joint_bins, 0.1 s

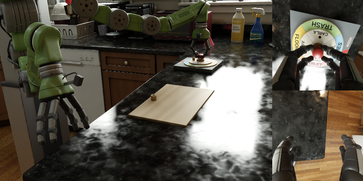R joints 35 -23 77 81 121 147 170, 432 -443 117, 30 -22 -93, 5 -97 24, 126, tips 18 -74 147, 18 74 147, -18 74 147, -18 -74 147. L joints 44 62 1 44 128 137 87, 527 627 71, 0 0 -100, -100 -5 0, 22, tips 18 19 147, 18 -19 147, -18 -19 146, -18 19 146. Torso joints 717. Base. Camera 917 -981 483, -42 84 -35, 90 43 -5

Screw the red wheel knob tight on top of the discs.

128 128 128 128 128 128 128 255 128 128 128 128 128 128 128 128 128 128 128 128 128 129 125 131 127 129 169 45 128 128 128 128 128 128 128 128 128 128 128 128 128 128 128 128
